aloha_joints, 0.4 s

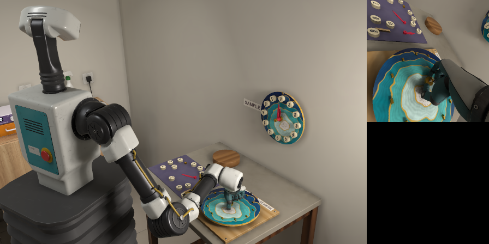R joints -1 31 96 40 -58 -16, 438 -368 834, -1 1 -100, 96 28 -1, 9, tips 18 30 106, 18 63 107, 7 44 69, -10 40 61, -21 39 56. Torso joints 440. Base. Camera -628 -844 1729, 77 49 -41, 53 -85 -4
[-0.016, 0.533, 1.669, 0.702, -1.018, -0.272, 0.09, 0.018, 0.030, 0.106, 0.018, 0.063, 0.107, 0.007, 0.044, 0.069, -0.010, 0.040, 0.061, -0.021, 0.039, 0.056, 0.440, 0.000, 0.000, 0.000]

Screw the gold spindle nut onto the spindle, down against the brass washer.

[-0.014, 0.283, 1.669, -0.068, -1.108, 0.615, 0.00, 0.018, 0.039, 0.103, 0.019, 0.052, 0.102, 0.007, 0.044, 0.065, -0.010, 0.041, 0.058, -0.021, 0.040, 0.053, 0.440, 0.000, 0.000, 0.000]
